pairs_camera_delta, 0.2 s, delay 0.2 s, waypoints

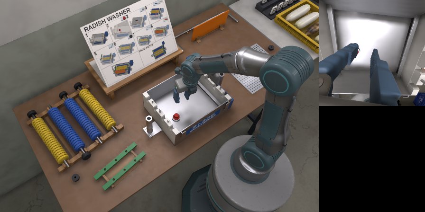R 121 -45 1260, -4 44 90, 92 -34 20, 36. Base. Camera 1172, 0 -52 -86

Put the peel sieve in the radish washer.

position x=+70 y=-103 z=+4 rotation rx=+1.1 ry=+8.3 rz=+20.4 | base forward=+1 left=+0 turn_left=+0.0
